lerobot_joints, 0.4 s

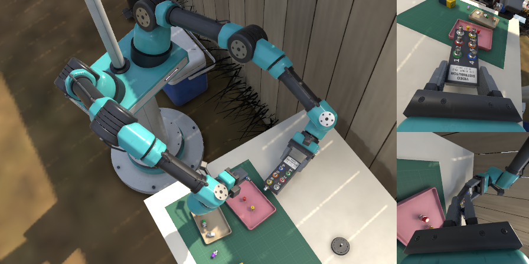R joints 0 52 73 53 62 -30, 723 -92 118, 8 90 -42, -4 43 90, 10. L joints 0 71 40 47 75 74, 818 74 66, 0 -91 -42, -100 0 -1, 60. Camera 1122 -541 1585, -37 29 -88, 74 67 -10
{"right_j1.pos": 0.3, "right_j2.pos": 52.2, "right_j3.pos": 73.1, "right_j4.pos": 52.9, "right_j5.pos": 61.9, "right_j6.pos": -30.1, "right_grip.pos": 11, "left_j1.pos": -0.1, "left_j2.pos": 70.7, "left_j3.pos": 40.2, "left_j4.pos": 46.9, "left_j5.pos": 75.1, "left_j6.pos": 74.5, "left_grip.pos": 63}

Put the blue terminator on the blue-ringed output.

{"right_j1.pos": 1.1, "right_j2.pos": 51.5, "right_j3.pos": 79.6, "right_j4.pos": 74.5, "right_j5.pos": 56.1, "right_j6.pos": -9.6, "right_grip.pos": 0, "left_j1.pos": -0.1, "left_j2.pos": 70.7, "left_j3.pos": 40.2, "left_j4.pos": 47.2, "left_j5.pos": 75.2, "left_j6.pos": 74.3, "left_grip.pos": 53}
